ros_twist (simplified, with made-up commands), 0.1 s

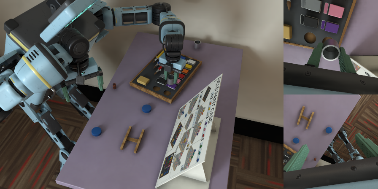R 404 -202 324, 0 0 -100, -52 -85 0, 110. L 520 238 102, 0 1 -100, 100 1 0, 37. Base. Camera 973 -708 1060, -38 59 -71, 84 54 -1

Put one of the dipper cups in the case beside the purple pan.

right_twist: {linear: {x: 0.000, y: 0.000, z: 0.000}, angular: {x: 0.00, y: 0.00, z: 0.00}}
right_gripper: {position: 0.110}
left_twist: {linear: {x: 0.000, y: 0.000, z: 0.000}, angular: {x: 0.00, y: 0.00, z: 0.00}}
left_gripper: {position: 0.027}
cmd_vel: {linear: {x: -0.021, y: -0.060}, angular: {z: 0.01}}
